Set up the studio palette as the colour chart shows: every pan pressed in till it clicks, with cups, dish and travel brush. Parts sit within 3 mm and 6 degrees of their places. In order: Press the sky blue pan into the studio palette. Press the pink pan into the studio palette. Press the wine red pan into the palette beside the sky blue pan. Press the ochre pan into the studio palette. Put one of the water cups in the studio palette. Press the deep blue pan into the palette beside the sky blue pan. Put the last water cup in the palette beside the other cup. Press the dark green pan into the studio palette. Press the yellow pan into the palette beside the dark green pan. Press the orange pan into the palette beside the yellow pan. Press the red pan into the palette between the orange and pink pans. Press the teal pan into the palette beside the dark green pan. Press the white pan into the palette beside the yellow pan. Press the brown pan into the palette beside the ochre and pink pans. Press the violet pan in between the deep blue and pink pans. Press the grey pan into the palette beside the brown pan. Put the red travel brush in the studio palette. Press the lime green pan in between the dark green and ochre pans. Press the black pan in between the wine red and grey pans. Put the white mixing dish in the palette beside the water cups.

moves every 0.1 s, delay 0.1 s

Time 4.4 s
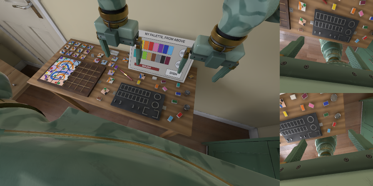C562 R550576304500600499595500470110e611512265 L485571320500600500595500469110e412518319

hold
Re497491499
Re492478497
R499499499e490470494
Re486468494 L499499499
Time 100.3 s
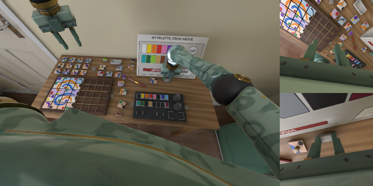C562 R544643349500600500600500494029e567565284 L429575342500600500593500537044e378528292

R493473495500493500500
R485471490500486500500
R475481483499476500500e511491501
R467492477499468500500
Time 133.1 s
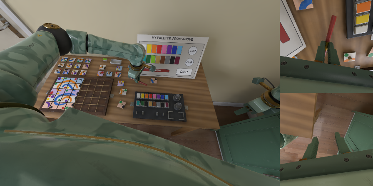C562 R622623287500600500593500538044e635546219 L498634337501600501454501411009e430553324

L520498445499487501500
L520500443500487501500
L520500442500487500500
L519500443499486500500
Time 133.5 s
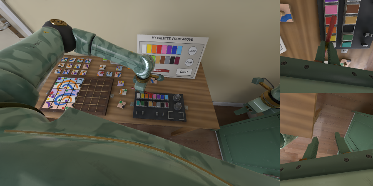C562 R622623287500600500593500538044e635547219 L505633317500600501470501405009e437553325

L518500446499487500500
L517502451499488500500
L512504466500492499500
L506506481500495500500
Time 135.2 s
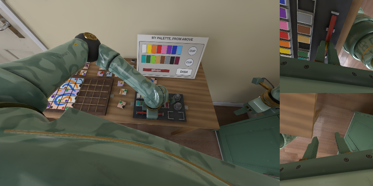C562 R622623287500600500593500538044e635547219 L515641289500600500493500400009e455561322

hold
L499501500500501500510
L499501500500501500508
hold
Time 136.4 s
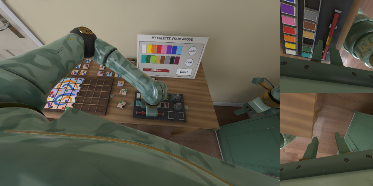C562 R622623287500600500593500538044e635547219 L511634293501600501499501400038e447555325

L461499552500479497500
L458500555501477497500
L458500556502476497500
L458499557502476496500
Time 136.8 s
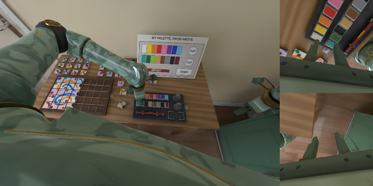C562 R622623287500600500593500538044e635547219 L495634316505600502531500405038e422552323

L457500557502477496500
L457500556502477497500
L458500557502476498500
L458499557503476498500
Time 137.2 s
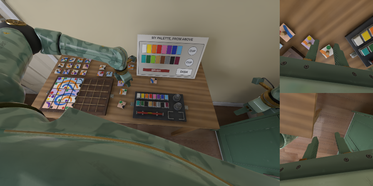C562 R622623287500600500593500538044e635547219 L479634337509599506559500419038e409550318

L457499557504477497500
L457499557504477497500
L456499557504476498500
L457500557504476499500
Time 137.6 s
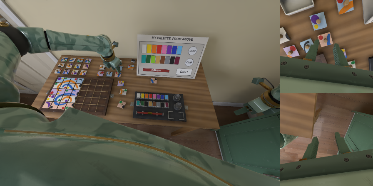C562 R622623287500600500593500538044e635547219 L458634366509599514586499448038e402549315

L458500557504477499500
L459501555504478499500
L465505546504481500500
L474508535504485501500
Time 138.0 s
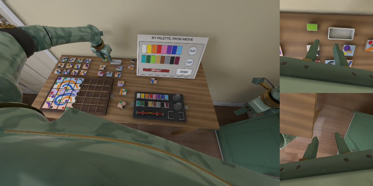C562 R622623287500600500593500538044e635547219 L439634389505598521598499480038e409553318

L486508520503492501500
L496507507501497500500
L501504501
hold
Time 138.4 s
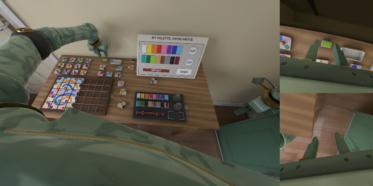C562 R622623287500600500593500538044e635547219 L434637397503597524600499491038e414556319

hold
hold
L500500499
L500503499
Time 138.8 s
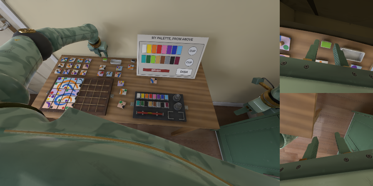C562 R622623287500600500593500538044e635547219 L434638397503597524600500491038e414556319

L501508498
L502512498
L501512499
L500510499
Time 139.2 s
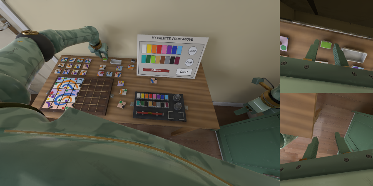C562 R622623287500600500593500538044e635547219 L434641396503597524600500491038e415558319

L500506499
L500502500501500501462
hold
hold
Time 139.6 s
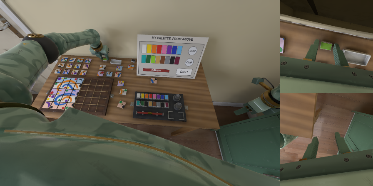C562 R622623287500600500593500538044e635547219 L434644396502597524600500491029e417560319

hold
L500494500e497493502
L500485499
L504477495500502499500
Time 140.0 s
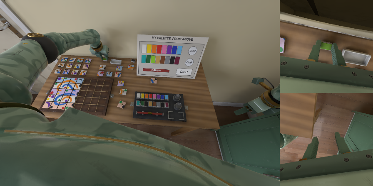C562 R622623287500600500593500538044e635546219 L434642396502597525600501491029e415557319

L511472487499506499500
L521476475499512500500
L532487462499518500500
L539496453499522500500
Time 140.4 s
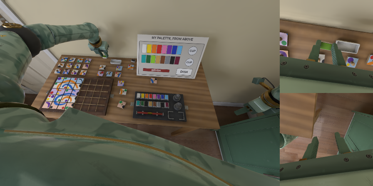C562 R622623287500600500593500538044e635546219 L441632389505597524598500478029e405550316

L541499450499524500500e486494493
L542500449499525500500e492496496
L543501448499525499500e497499498
L543501448499525499500
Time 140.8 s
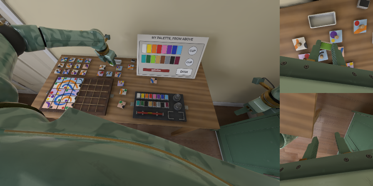C562 R622623287500600500593500538044e635546219 L459631367513597521584501446029e400548314

L543500448499525500500
L543500449499525500500
L542501449499525500500
L542501448499525500500
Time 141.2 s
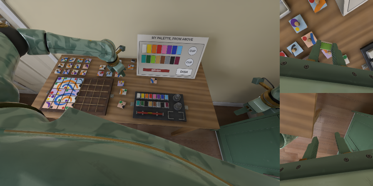C562 R622623287500600500593500538044e635547219 L477632346519597515559500419029e404550316

L542500448500524500500
L541499449500524499500e528506512
L541500449499524499500
L540500450499524500500
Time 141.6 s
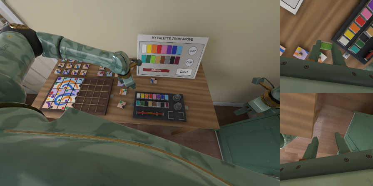C562 R622623287500600500593500538044e635546219 L493632326523597508530501405029e412553319

L538501453500523500500
L529504462500518500500
L518508476500511500500
L508510489500505500500
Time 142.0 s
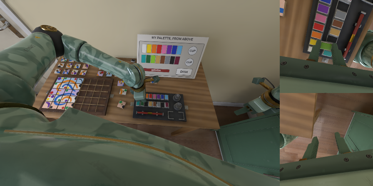C562 R622623287500600500593500538044e635546219 L509633305524597500496501400029e430558323

L502508496
L500505499
hold
L500501500
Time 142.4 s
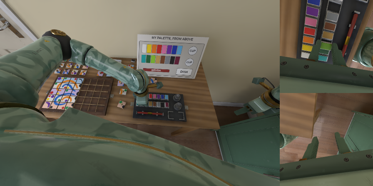C562 R622623287500600500593500538044e635546219 L511636304524597499493500400029e431559323

L500500500
hold
L500502500
L500507499500501500500
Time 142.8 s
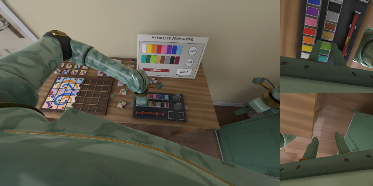C562 R622623287500600500593500538044e635546219 L511637304524597499493501400029e431560323

L500511499
L500511499
L500510500
L499510500
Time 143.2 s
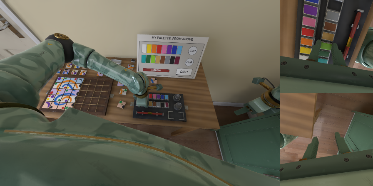C562 R622623287500600500593500538044e635546219 L511641304524597499492500400029e432562322

L499507500
L499501500
L499497500
hold
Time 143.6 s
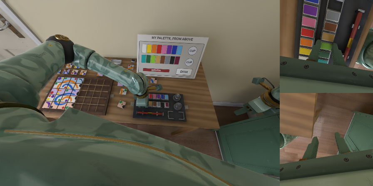C562 R622623287500600500593500538044e635546219 L511641304524597499492501400029e431562322

hold
hold
hold
L499497500500500500510
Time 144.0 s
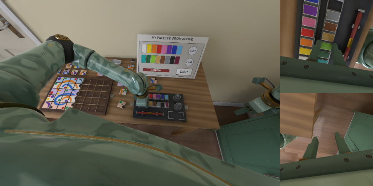C562 R622623287500600500593500538044e635546219 L511641303524597499492501400029e432562322

L499497500500500500508
hold
hold
L500497500
